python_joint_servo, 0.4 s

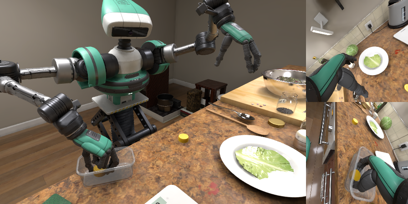R joints 29 97 -25 112 112 -56 -42, 442 -369 932, 1 -13 -99, 60 80 -9, 33, tips 15 22 124, 23 70 125, 6 69 125, -10 43 56, -22 42 51. L joints 116 24 -70 77 69 -97 49, 592 70 1196, 0 0 -100, -100 0 0, 96, tips 15 12 123, 21 -106 124, 4 -106 125, -13 -107 122, -28 -104 102. Torso joints 219. Camera 869 -532 1338, -68 60 -41, 67 75 -1
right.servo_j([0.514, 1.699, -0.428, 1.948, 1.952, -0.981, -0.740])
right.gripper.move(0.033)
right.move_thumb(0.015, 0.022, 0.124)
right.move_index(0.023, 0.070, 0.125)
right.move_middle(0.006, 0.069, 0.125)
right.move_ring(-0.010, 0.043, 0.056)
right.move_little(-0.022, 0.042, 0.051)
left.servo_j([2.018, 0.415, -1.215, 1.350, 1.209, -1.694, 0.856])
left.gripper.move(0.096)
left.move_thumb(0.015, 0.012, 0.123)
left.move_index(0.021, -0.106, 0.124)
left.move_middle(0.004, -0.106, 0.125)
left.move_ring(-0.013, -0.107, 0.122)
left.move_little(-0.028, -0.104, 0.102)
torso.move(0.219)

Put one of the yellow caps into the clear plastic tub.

right.gripper.move(0.035)
right.move_thumb(0.015, 0.021, 0.124)
right.move_index(0.023, 0.071, 0.125)
right.move_middle(0.006, 0.070, 0.125)
right.move_ring(-0.011, 0.042, 0.056)
right.move_little(-0.021, 0.041, 0.051)
